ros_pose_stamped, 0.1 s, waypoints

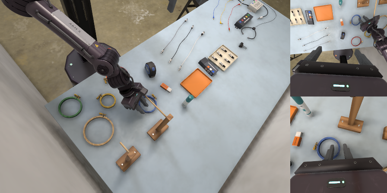R 737 -22 36, 51 34 -79, 55 -84 0, 30. L 591 171 406, 0 0 -100, 0 -100 0, 110. Camera 905 -240 725, -28 33 -90, 53 83 14
right_pose: {position: {x: 0.7366, y: -0.0224, z: 0.0362}, orientation: {x: -0.906, y: -0.270, z: -0.311, w: 0.095}}
right_gripper: {position: 0.0295}
left_pose: {position: {x: 0.5908, y: 0.1712, z: 0.4056}, orientation: {x: -1.000, y: 0.000, z: 0.000, w: 0.001}}
left_gripper: {position: 0.1100}

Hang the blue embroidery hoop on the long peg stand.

right_pose: {position: {x: 0.7404, y: -0.0208, z: 0.0274}, orientation: {x: -0.907, y: -0.269, z: -0.311, w: 0.094}}
left_pose: {position: {x: 0.5904, y: 0.1711, z: 0.4054}, orientation: {x: -1.000, y: 0.000, z: 0.000, w: 0.000}}
